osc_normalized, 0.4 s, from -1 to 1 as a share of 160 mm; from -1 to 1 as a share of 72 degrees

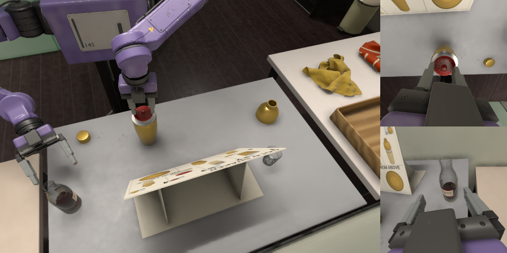R 592 -168 107, 83 37 -42, 41 -91 0, 94. L 474 98 177, 0 0 -100, -12 -99 0, 44. Base. Camera 934 114 738, -54 16 -83, 22 97 4

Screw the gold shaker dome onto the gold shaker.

[-0.357, 0.434, 0.236, 0.010, -0.023, 0.016, -1.00, -0.014, 0.403, 0.207, -0.001, 0.000, 0.015, -0.49, 0.000, 0.000, 0.000]
